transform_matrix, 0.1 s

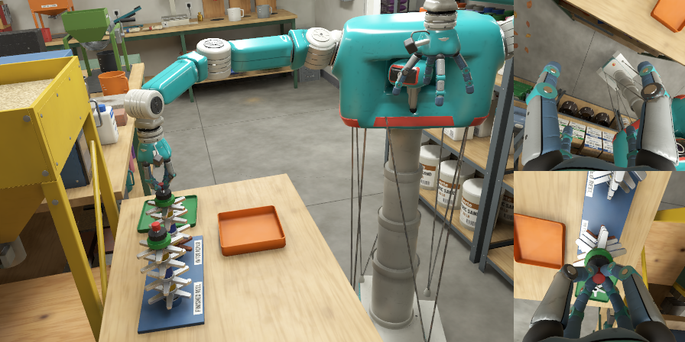R 459 -655 1084, 0 1 -100, -27 -96 -1, 10, tips 0 -12 122, 11 0 122, 0 11 122, -12 0 122. L 420 -19 1305, 0 0 -100, 0 -100 0, 126, tips 0 73 123, 73 0 123, 0 -73 123, -73 0 123. Base. Camera 1358 -210 1597, -87 -19 -46, -17 98 -8
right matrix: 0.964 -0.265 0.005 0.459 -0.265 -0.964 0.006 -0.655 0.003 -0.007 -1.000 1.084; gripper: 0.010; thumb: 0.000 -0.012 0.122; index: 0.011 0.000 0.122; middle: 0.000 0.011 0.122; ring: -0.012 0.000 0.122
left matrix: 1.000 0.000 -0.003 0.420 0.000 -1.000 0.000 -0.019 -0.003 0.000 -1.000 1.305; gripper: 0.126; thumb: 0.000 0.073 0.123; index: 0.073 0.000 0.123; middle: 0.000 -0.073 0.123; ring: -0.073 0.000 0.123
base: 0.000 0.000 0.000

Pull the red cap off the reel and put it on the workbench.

right matrix: 0.964 -0.266 0.007 0.459 -0.266 -0.964 0.005 -0.655 0.005 -0.006 -1.000 1.096; gripper: 0.000; thumb: 0.000 0.018 0.097; index: -0.028 0.000 0.082; middle: 0.000 -0.028 0.083; ring: 0.028 0.000 0.082
left matrix: 1.000 0.000 -0.003 0.419 0.000 -1.000 0.000 -0.018 -0.003 0.000 -1.000 1.305
